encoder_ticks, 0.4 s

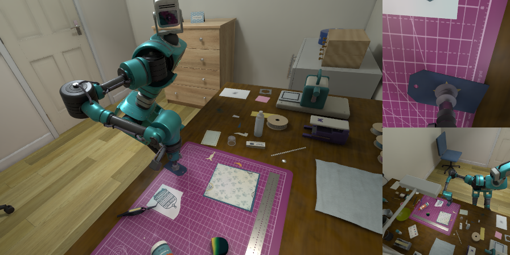R joints 122 123 -103 111 -94 76 79, 205 -481 1, 0 0 -100, -100 0 0, 0. Torso joints 302. Camera 389 -918 496, -20 79 -58, 98 19 -9
3432,3448,876,3316,973,2917,2945,0,302

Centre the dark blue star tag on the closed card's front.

3425,3451,915,3321,989,2947,2946,0,302
